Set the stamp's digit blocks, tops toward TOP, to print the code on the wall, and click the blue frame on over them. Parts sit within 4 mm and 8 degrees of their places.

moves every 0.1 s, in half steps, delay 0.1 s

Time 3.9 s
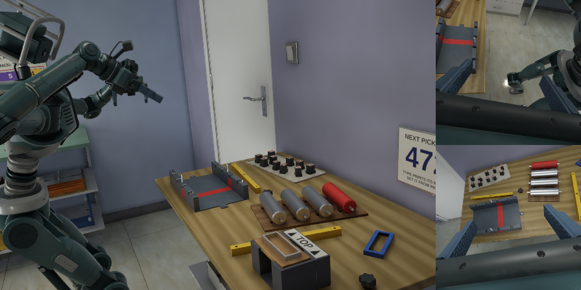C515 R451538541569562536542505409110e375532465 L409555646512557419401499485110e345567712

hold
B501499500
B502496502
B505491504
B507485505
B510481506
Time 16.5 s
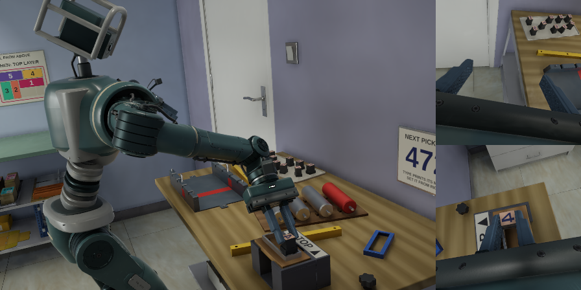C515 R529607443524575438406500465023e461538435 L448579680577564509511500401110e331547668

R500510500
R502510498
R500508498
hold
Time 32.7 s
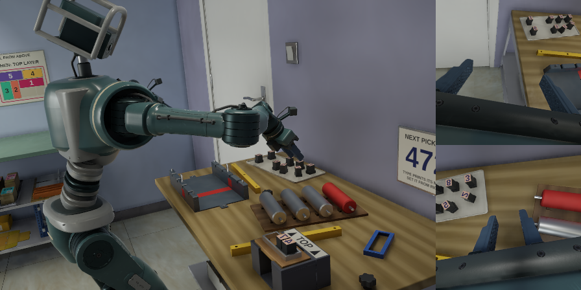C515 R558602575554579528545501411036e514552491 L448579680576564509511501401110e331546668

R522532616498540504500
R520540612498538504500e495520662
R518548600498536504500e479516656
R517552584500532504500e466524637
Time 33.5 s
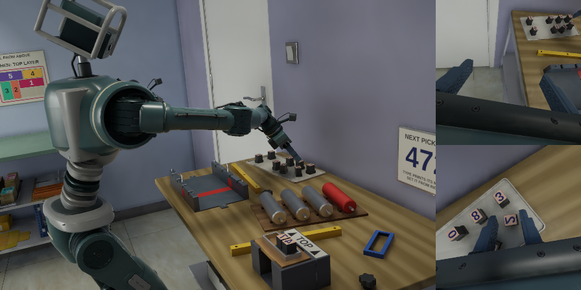C515 R565618609556583501502500400036e509560539 L448579680577564509511500401110e331546668

hold
hold
R502516500500502500500
R502530502
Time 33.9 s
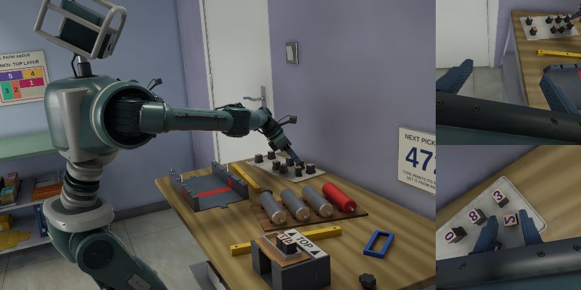C515 R565619609556583501502500400036e508561540 L448579680577564509511500401110e331546668

R500534502
R500528500
R500518498
hold
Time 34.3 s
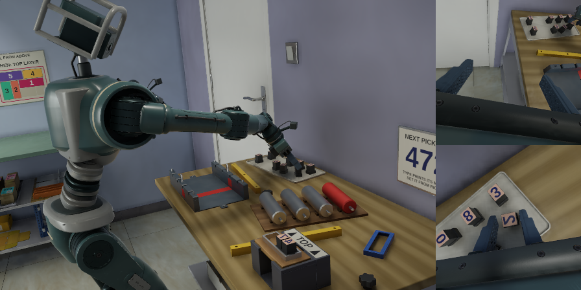C515 R565625609556583500501500400036e507564541 L448579680577564509511500401110e331546668

hold
hold
R500500502500500500464
hold
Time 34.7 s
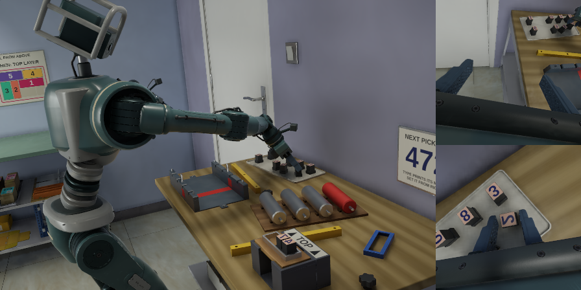C515 R565626609556583500501500400033e507564541 L448579680577564509511500401110e331546668

hold
hold
hold
hold
R500488500500498500500
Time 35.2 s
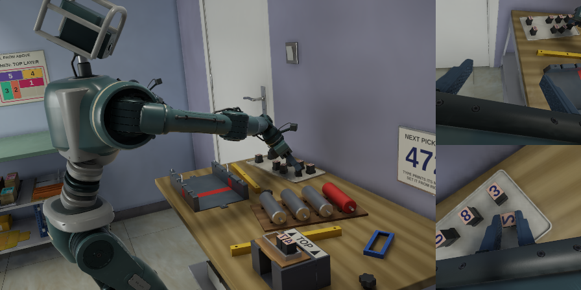C515 R565626609556583500501500400023e507564542 L448579680577564509511500401110e331546668

R500468500500494500500
R498440490502488500500
R494416472502480500500
R489410442500472500500
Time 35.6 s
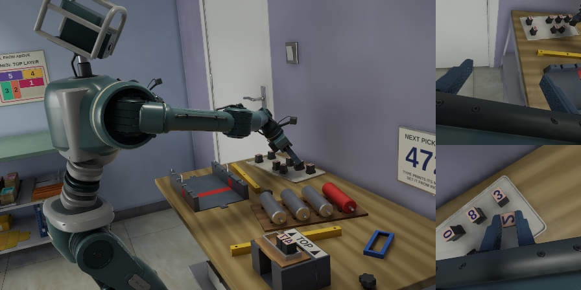C515 R565617608556583504507500400023e509561538 L448579680577564509511500401110e331546668

R479424412500464500500
R474444388500460502500
R472460376498458502500
R470472373498456502500
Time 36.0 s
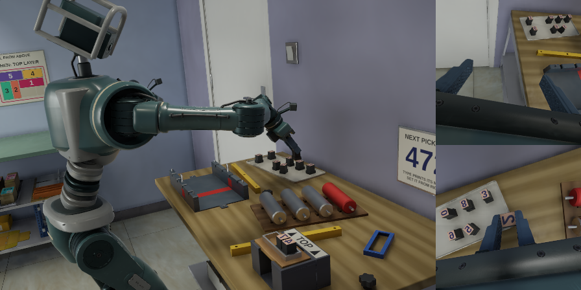C515 R560602588553583519533500406023e516553510 L448579680577564508511500401110e331546668

R468480371500456500500
R466486369500456500500
R466492367498456502500
R466496369498454502500
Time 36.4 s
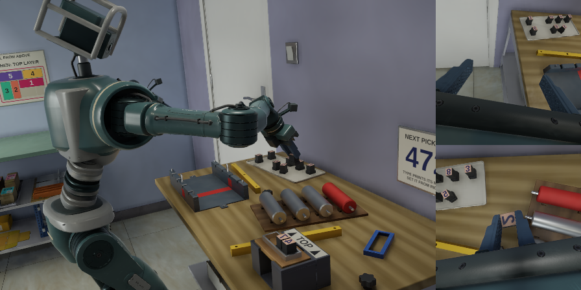C515 R553598562545583534561500420023e509549476 L448579680577564508511500401110e331546668

R466498369498454502500
R466498365500456502500
R464500365500456502500
R464500365498456500500e401482428
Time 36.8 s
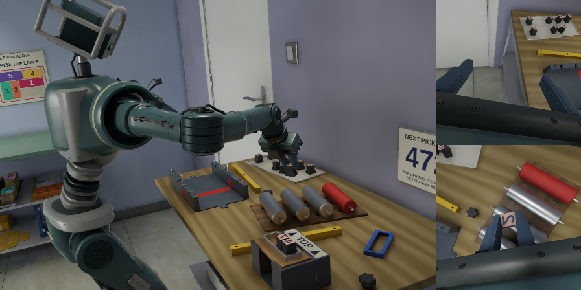C515 R545597531529583548585501447023e484543446 L448579680577564509511500401110e331546668

R464502367498454500500e409490446
R464500367500454502500e417494459
R464500365500454502500e432498471
R464498365498454502500e444502479
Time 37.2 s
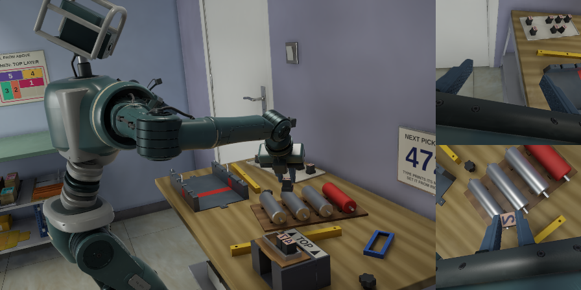C515 R537597503513582555597500476023e466542436 L448579680577564509511500401110e331547668

R462496365498454502500e458508485
R462496365498454502500
R462494365498454502500
R464498369498456502500
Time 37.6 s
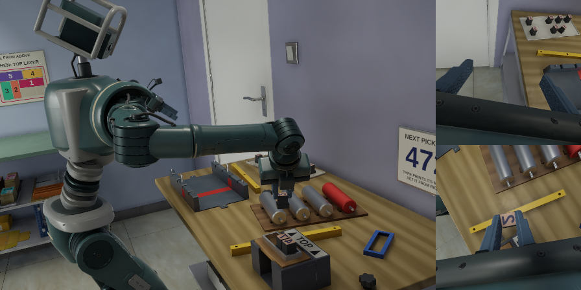C515 R531596479498582557600499504023e460543434 L448579680577564509511500401110e331546668

R466506379498456502500
R474520410498462504500
R485534454498474504500
R494534484498486502500
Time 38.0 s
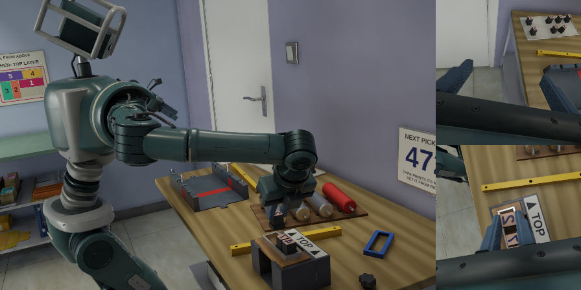C515 R524600457481582554594500533023e461542435 L448579680577564509511500401110e331546668

hold
R500506500
Re500510498
hold
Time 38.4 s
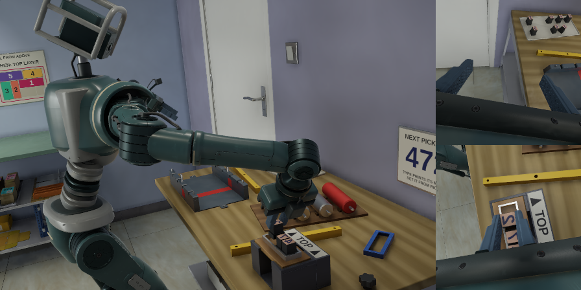C515 R524602457480583553594500535023e462542435 L448579680577564509511500401110e331546668

hold
hold
R502500498
R502504496
R500508496
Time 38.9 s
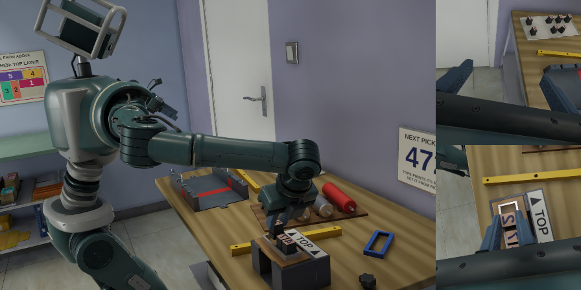C515 R524602457480583553594500535023e462544435 L448579680577564509511500401110e331546668

R500508496
R500508498
R500510498
R500510500
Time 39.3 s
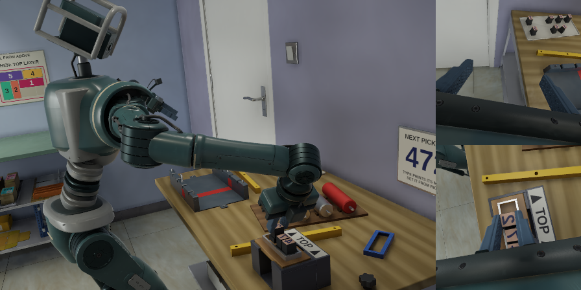C515 R524604456480583553594500535023e463544435 L448579680577564509511500401110e331546668

R502510500
R502510498
R500510498
R500508498
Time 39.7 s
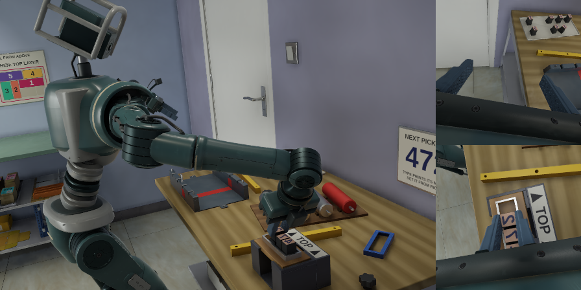C515 R525606456480583553594500535023e463544435 L448579680577564509511500401110e331546668

hold
hold
hold
R500500500500498500513
hold
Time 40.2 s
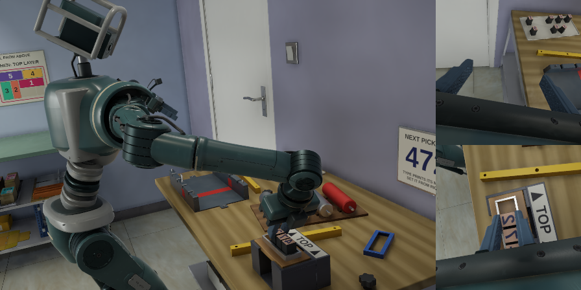C515 R525607456480583553593500535026e464544436 L448579680577564509511500401110e331546668

R500500500500500500500
hold
R500490500
R500472500
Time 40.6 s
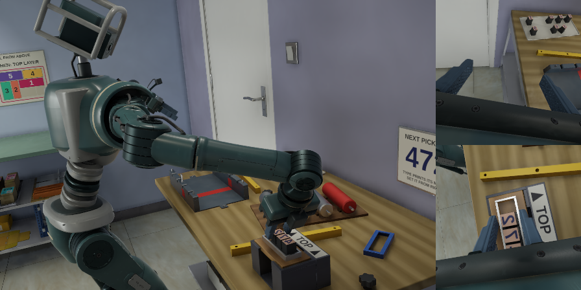C515 R525606456480583553594500535036e464544435 L448579680577564509511500401110e331546668

R492450508
R476430522
R459422535
R447428547
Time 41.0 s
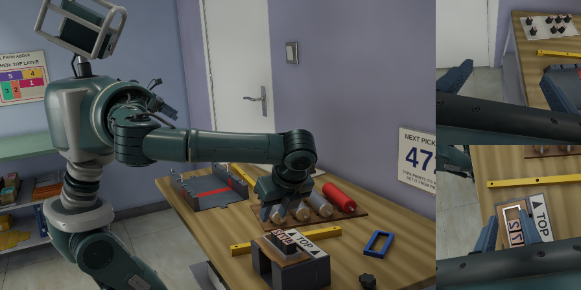C515 R520593460480583552593500536036e457542434 L448579680577564509511500401110e331546668

R449446545
R461464533e458502493
R478480520
R492492508
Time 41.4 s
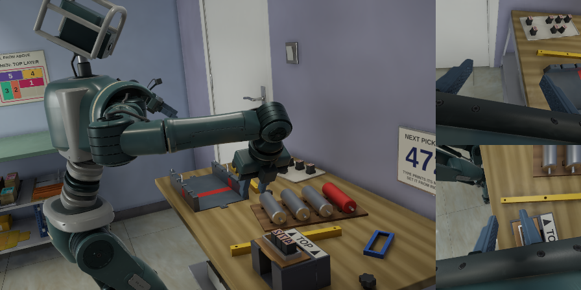C515 R511585467480583552593500536036e448541432 L448579680577564509511500401110e331546668

R498498502
hold
hold
B500502500
B502506500
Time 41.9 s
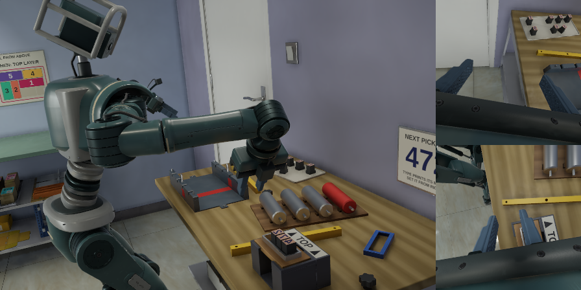C515 R511584467479583553593500536036e448541432 L448579680576564509511500401110e331546668

B504513500
B506520500
B507526501
B508530501
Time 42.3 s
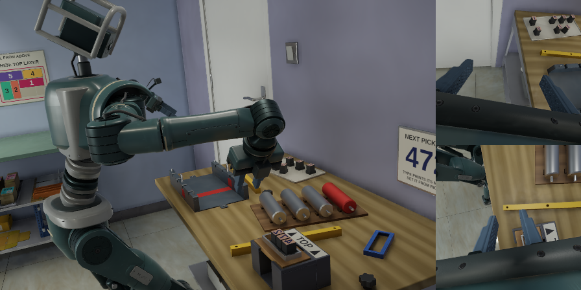C515 R509584474479583553593500536036e446541440 L445579687576564509511501401110e328546675

B509533501
B509535500
B510536500
B509534500
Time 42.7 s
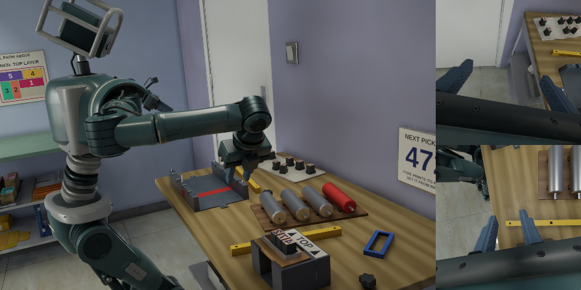C515 R504584487479583552593500536036e442541450 L440579699576564509511500401110e324546686

B509531501
B507527501
B506522500
B504516500
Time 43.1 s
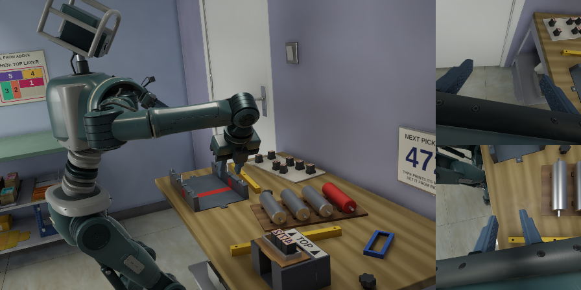C515 R499584500479583552593500536036e436541465 L435579713577564509511500401110e318546701

B502509500
hold
hold
hold
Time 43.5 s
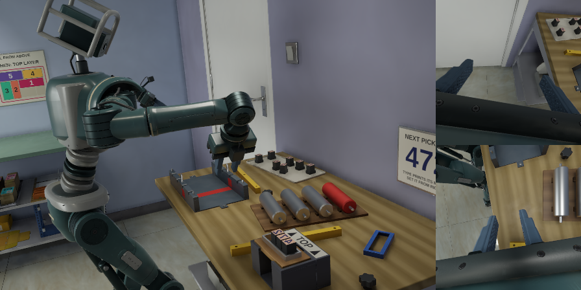C515 R498584502479583552593500536036e435541467 L434579715577564509511500401110e317546703

hold
hold
R508504518500510500500
R519510540502522500500
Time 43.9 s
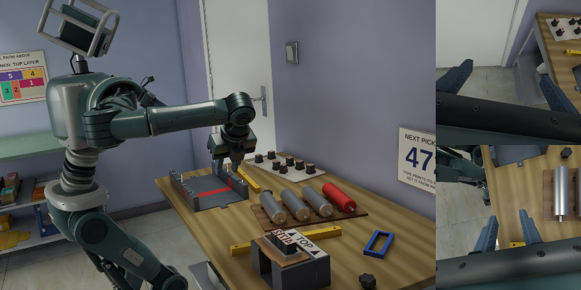C515 R498584503480583553593500536036e435541467 L434579715576564509511500401110e317546703

R533516569502536498500
R542520591502550498500
R550524607502560498500
R556526615504564496500e518500502
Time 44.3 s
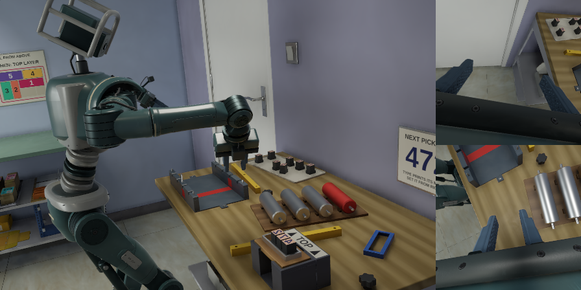C515 R507589521499582557600500501036e436540467 L434579715576564509511500401110e317546703

R558526619504566496500e532496505
R558524615504568494500e548482511
R552522605504560494500e562468517
R544520593504552496500e570476521
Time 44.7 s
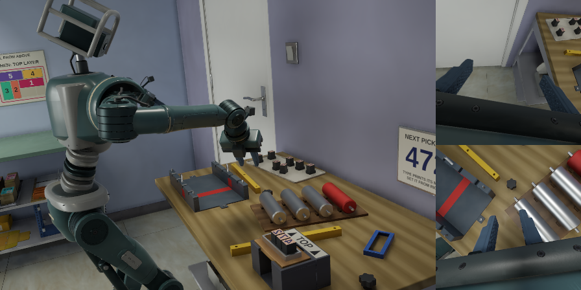C515 R518594544526581553590499457036e446537470 L434579715576564509511500401110e317546703

R540518585504548496500
R538518583504548496500
R538516581504546496500
R540516583504550496500
